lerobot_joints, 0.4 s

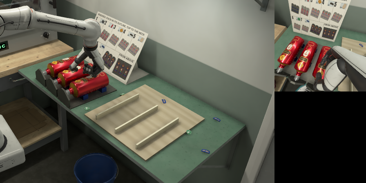R joints 2 9 100 -1 74 -23, 555 100 138, -47 34 -82, 88 6 -48, 20, tips 24 38 155, 24 96 157, 9 62 105, -14 57 94, -31 55 84. Torso joints 467. Base. Camera -87 -1138 949, 53 65 -55, 80 -60 7
{"j1.pos": 1.7, "j2.pos": 9.2, "j3.pos": 100.4, "j4.pos": -0.6, "j5.pos": 74.5, "j6.pos": -22.6, "grip.pos": 14, "thumb_x.pos": 24.0, "thumb_y.pos": 37.7, "thumb_z.pos": 154.6, "index_x.pos": 24.0, "index_y.pos": 95.6, "index_z.pos": 156.7, "middle_x.pos": 9.1, "middle_y.pos": 61.5, "middle_z.pos": 104.9, "ring_x.pos": -14.2, "ring_y.pos": 57.1, "ring_z.pos": 93.7, "little_x.pos": -30.7, "little_y.pos": 55.2, "little_z.pos": 84.3, "t1.pos": 466.6, "forward.pos": 0.0, "left.pos": 0.0, "turn_left.pos": 0.0}

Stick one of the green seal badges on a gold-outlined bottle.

{"j1.pos": 11.9, "j2.pos": -2.3, "j3.pos": 119.7, "j4.pos": 20.3, "j5.pos": 50.7, "j6.pos": -55.4, "grip.pos": 15, "thumb_x.pos": 23.9, "thumb_y.pos": 37.3, "thumb_z.pos": 154.6, "index_x.pos": 24.0, "index_y.pos": 95.7, "index_z.pos": 156.7, "middle_x.pos": 9.1, "middle_y.pos": 61.3, "middle_z.pos": 104.4, "ring_x.pos": -14.3, "ring_y.pos": 56.7, "ring_z.pos": 93.2, "little_x.pos": -29.9, "little_y.pos": 55.1, "little_z.pos": 83.8, "t1.pos": 466.5, "forward.pos": 0.0, "left.pos": 0.1, "turn_left.pos": 0.0}
